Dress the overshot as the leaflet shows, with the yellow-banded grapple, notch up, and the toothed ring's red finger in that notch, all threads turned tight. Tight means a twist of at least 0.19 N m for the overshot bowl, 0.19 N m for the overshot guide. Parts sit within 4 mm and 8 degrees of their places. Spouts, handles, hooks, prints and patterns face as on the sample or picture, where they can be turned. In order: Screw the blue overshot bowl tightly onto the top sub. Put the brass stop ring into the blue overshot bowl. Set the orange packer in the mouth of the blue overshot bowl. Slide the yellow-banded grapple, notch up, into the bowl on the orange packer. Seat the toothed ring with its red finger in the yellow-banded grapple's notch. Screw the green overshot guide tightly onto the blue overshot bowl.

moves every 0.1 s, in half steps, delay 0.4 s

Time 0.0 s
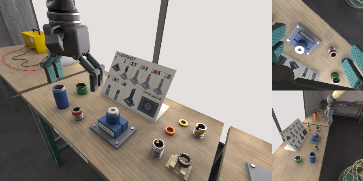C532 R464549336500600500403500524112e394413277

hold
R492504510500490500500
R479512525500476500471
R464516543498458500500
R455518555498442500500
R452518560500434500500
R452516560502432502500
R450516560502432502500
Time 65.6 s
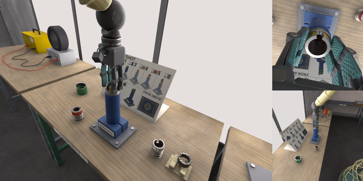C532 R484566368500600500429500570045e409431314

hold
hold
hold
R498478500
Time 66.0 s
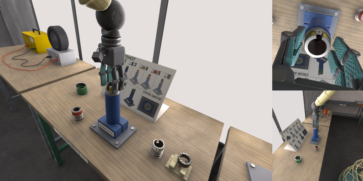C532 R484566368500600500429500570056e408431314

R502456498500500500510
R518450488
R538460477
R566480463
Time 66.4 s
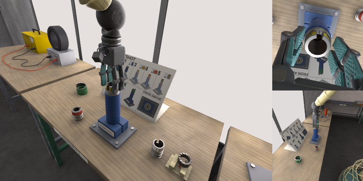C532 R484566368500600500429500570056e408431314

R586502453
R593516447
R593524447
R589528450
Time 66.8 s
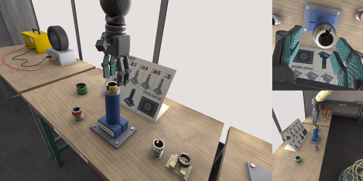C532 R489556365500600500429500570066e408428310

R587534450
R586540451e570534491
R586544451e570538491
R584548451e571542489
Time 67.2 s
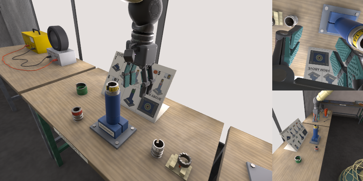C532 R510560353500600500429500570066e423432305

R580552452
R577560457
R573566460
R568574463500498498500
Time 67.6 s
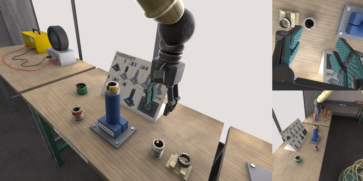C532 R529569343499600500429500570066e439439302

R558580465
R545586472
R535588480
R520574489
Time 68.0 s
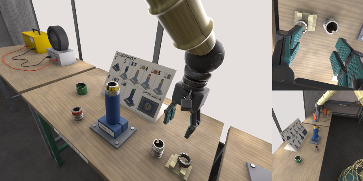C532 R546583333499600500428500570066e455450299

R507552496
R498524500
hold
hold
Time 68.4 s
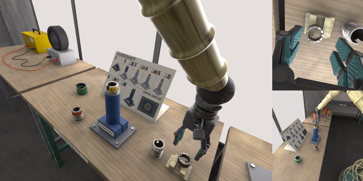C532 R555602327499600499428500569066e468464298

hold
hold
hold
R494498501
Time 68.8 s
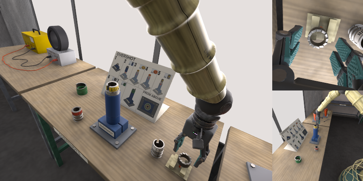C532 R556607327500600500428500569066e471468298

hold
R498500500
hold
hold
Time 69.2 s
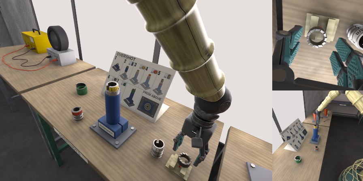C532 R556607327500600500428500569066e470467298

hold
R500514500
R500526500
R500534500
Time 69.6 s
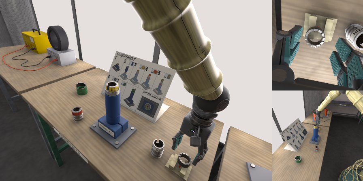C532 R555606327500600500428501569066e471467298

R498532500
R498526500
R500516500
R500508498
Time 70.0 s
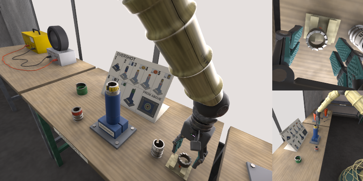C532 R556611327500600500428500569066e472469299

hold
hold
R498496500500500500466
hold
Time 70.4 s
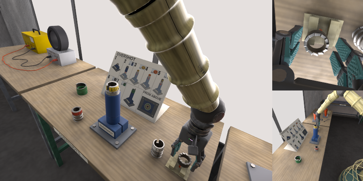C532 R556616327500600500428500569066e474474299

hold
hold
R498500498
hold
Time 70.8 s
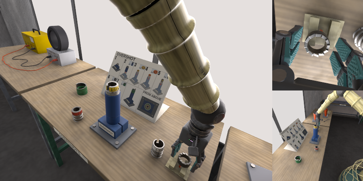C532 R556616327500600500428500569063e475474299

hold
hold
R498480500
R496456501
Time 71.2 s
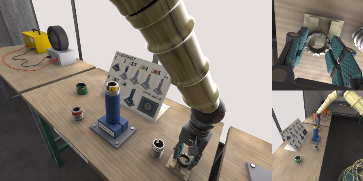C532 R556616327500600500428500569045e475474299

R489424506500498500500
R478402511500496500500
R461394521500496500500
R445400528500496500500e442436506
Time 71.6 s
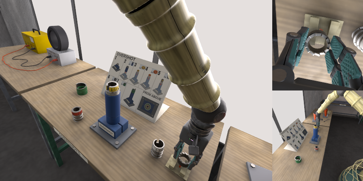C532 R556614327500600500428500569045e474473299

R434406535498496500500
R427412540498494500500
R423420543500494500500
R421426544500496500500
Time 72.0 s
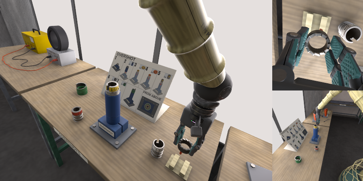C532 R551595330500600501426499568045e465460297

R423434543500496500500
R425442543500494502500
R429450542500494502500
R427454542498496502500
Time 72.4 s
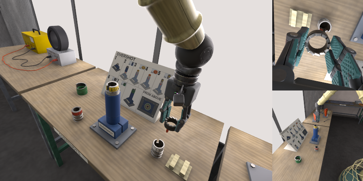C532 R536577338500600500424500565045e449445299

R418448548498496502500
R409446550500494500500
R406452549
R410458548500496500500
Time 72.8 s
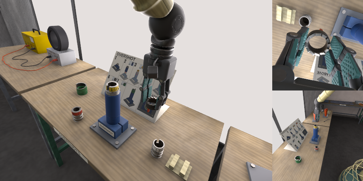C532 R519565347501600500422500562045e435436301

R414470549500496502500e433482512
R418480548500496502500e439486513
R434494537500496502500e458494513
R454506524e478500513
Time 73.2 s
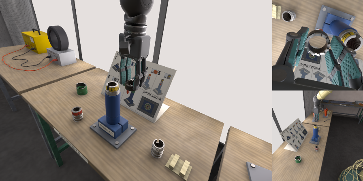C532 R500554358501600500420501560045e420429302

R482510510e495502507
Re502500502
hold
hold
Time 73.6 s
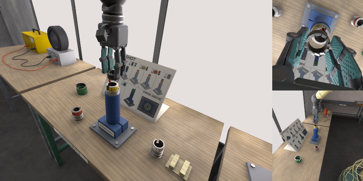C532 R484551367500600500418500557045e406426305

R496498501
R498500500
R502502500
R502502498
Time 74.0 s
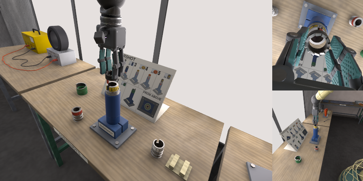C532 R483552368500600500418500557045e406426306

hold
R500498500
R500498500
hold
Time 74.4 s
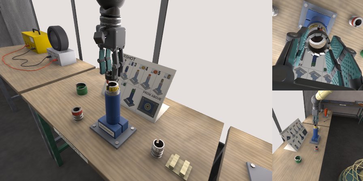C532 R483552368500600500418500557045e406426306

R500502500
R500510500
R500518500
R500522498
R500524498
R498522498
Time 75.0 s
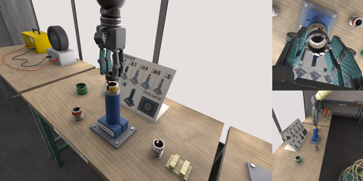C532 R484553368500600500418500557045e406426307

R498522500
R498522500
R500528500
R500532500
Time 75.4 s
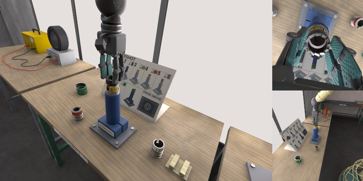C532 R484557368500600500418500557045e408428308

R500532500
R500530500
R500524500
R500516500
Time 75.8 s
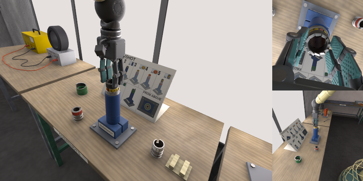C532 R484561368500600500418500557045e410429310

hold
hold
R498504498
R498500498500500500510
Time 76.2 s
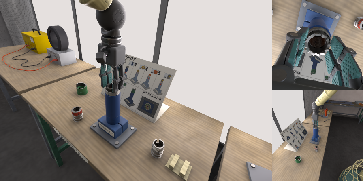C532 R484566368500600500418500557045e412431311

R500500500500500500509
hold
hold
R498496498
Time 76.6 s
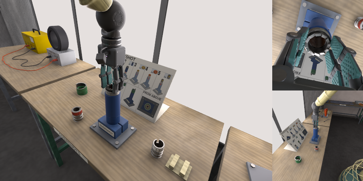C532 R484567368500600500418500557045e412431311

R498486498
R498476500
R500482500
hold
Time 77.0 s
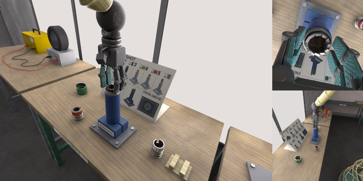C532 R484567368500600500418500557054e412431311

R500500500
R500500500498500500472
R498498500
hold
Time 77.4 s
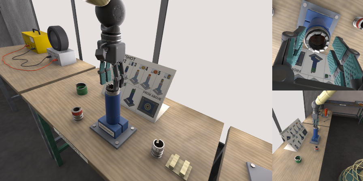C532 R484564368500600500418500557054e411429310

hold
R500504500
R500510500
R498514500
